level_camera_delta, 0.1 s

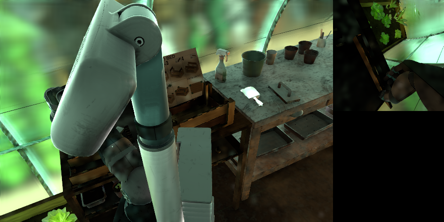R -612 801 1010, 24 74 63, -83 49 -26, 27, tips 15 26 124, 24 68 126, 6 68 126. Base. Camera 908, -6 62 78, 100 10 0

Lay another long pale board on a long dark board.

R499517500500500500490t500505499i500497500m500497499 B500500500
